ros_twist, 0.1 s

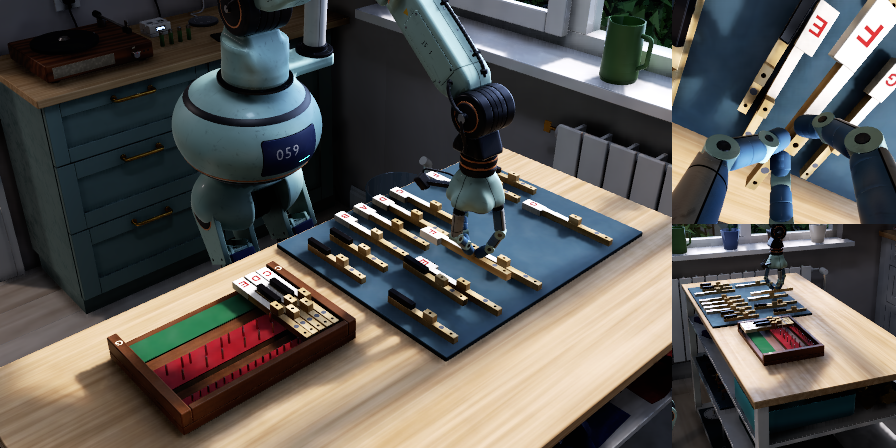R 615 -33 93, 0 0 -100, 1 100 0, 10, tips 0 -3 144, 18 8 146, -15 5 146. Base. Camera 1322 -957 837, -64 56 -52, 66 75 -1

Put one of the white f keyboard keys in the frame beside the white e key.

twist: {linear: {x: -0.080, y: -0.203, z: 0.032}, angular: {x: 0.05, y: 0.03, z: 0.04}}
gripper: {position: 0.000}
thumb: {thumb_x: 0.000, thumb_y: 0.000, thumb_z: 0.000}
index: {index_x: 0.000, index_y: 0.000, index_z: 0.000}
middle: {middle_x: 0.000, middle_y: 0.000, middle_z: 0.000}
cmd_vel: {linear: {x: 0.000, y: 0.000}, angular: {z: 0.00}}
